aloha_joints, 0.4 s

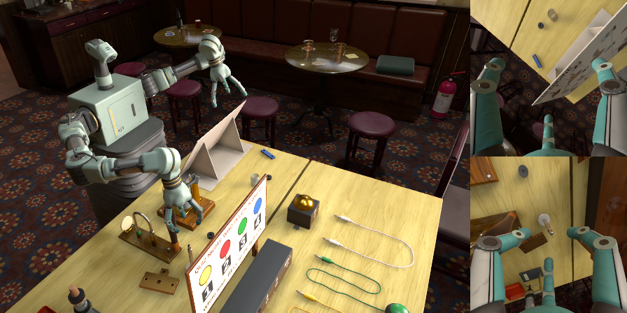R joints 98 37 -87 66 -130 109 -147, 656 -317 222, 21 -4 -98, 74 -64 19, 67, tips 0 -41 146, 36 21 147, -35 21 147. L joints 111 54 -73 112 -139 142 -112, 464 300 363, 32 6 -94, -38 -90 -19, 142, tips 0 82 147, 71 -41 147, -71 -41 147. Torso joints 318. Base. Camera 1232 -928 1085, -42 69 -59, 87 50 -3
[1.943, 0.950, -1.277, 1.958, -2.422, 2.474, -1.950, 1.00, 0.000, 0.082, 0.147, 0.071, -0.041, 0.147, -0.071, -0.041, 0.147, 1.711, 0.650, -1.519, 1.143, -2.274, 1.904, -2.560, 0.47, 0.000, -0.041, 0.146, 0.036, 0.021, 0.147, -0.035, 0.021, 0.147, 0.318, 0.000, 0.000, 0.000]

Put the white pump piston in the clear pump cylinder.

[1.944, 0.951, -1.276, 1.960, -2.421, 2.476, -1.949, 1.00, 0.000, 0.082, 0.147, 0.071, -0.041, 0.147, -0.071, -0.041, 0.147, 1.622, 0.567, -1.533, 0.871, -2.247, 1.829, -2.618, 0.47, 0.000, -0.041, 0.146, 0.036, 0.021, 0.147, -0.036, 0.021, 0.147, 0.318, 0.000, 0.000, 0.000]
